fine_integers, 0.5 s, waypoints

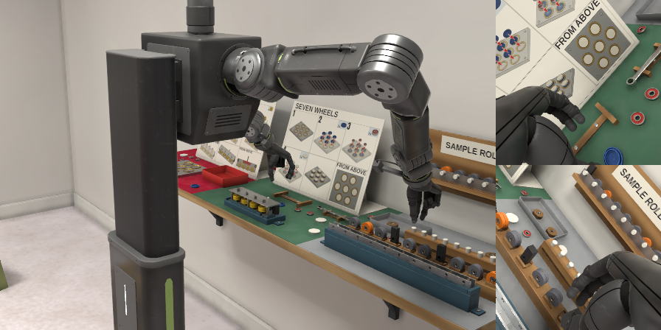R 401 -379 151, 0 0 -100, 96 29 0, 16, tips 12 25 104, 20 54 105, 5 54 106, -8 33 55, -18 33 50. L 457 190 100, 1 1 -100, -99 16 0, 46, tips 13 -10 105, 20 -68 105, 5 -68 105, -8 -33 55, -18 -32 50. Base. Camera -706 -1219 640, 57 78 -27, 81 -59 1
40094,-37943,15118,18694,25238,-20,1630,1229,2501,10432,2014,5374,10536,501,5408,10570,-830,3345,5540,-1797,3312,5019,45729,19024,10017,-20247,23878,43,4564,1258,-1011,10470,1973,-6844,10497,493,-6827,10517,-780,-3340,5488,-1791,-3236,4974,0,0,0

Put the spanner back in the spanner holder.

40082,-37912,15144,18694,25234,-26,1636,1233,2461,10435,2014,5380,10534,501,5415,10568,-834,3340,5531,-1778,3313,5031,40911,30583,14322,-18901,25084,-41,4530,1264,-1017,10472,1972,-6849,10495,490,-6792,10510,-781,-3342,5501,-1778,-3236,4982,-3,7,1
